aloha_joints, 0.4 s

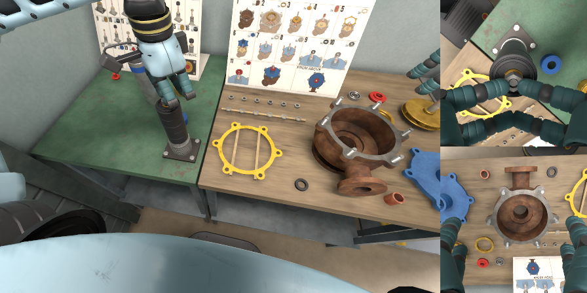R joints 136 61 -101 99 -62 115 132, 402 -299 1120, 0 0 -100, 0 100 0, 112, tips 19 -66 131, 19 66 131, -19 66 131, -19 -66 131. L joints 115 52 -90 117 113 -100 -68, 385 173 1016, 0 0 -100, 70 71 0, 6, tips 19 11 110, 19 -12 110, -19 -5 107, -19 5 107. Torso joints 604. Base. Camera 120 15 1289, 52 11 -85, 21 -98 0
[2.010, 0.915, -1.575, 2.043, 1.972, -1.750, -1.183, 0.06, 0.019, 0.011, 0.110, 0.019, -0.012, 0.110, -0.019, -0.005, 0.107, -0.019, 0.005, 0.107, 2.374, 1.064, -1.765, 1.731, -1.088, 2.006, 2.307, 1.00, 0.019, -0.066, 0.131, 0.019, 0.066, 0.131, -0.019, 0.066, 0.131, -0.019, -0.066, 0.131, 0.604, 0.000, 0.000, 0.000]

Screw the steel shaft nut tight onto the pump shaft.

[1.937, 0.924, -1.474, 2.104, 1.969, -1.784, -2.129, 0.00, 0.019, -0.001, 0.101, 0.019, 0.004, 0.097, -0.019, 0.006, 0.097, -0.019, -0.006, 0.097, 2.375, 1.063, -1.764, 1.727, -1.087, 2.008, 2.306, 1.00, 0.019, -0.066, 0.131, 0.019, 0.066, 0.131, -0.019, 0.066, 0.131, -0.019, -0.066, 0.131, 0.603, 0.000, 0.000, 0.000]
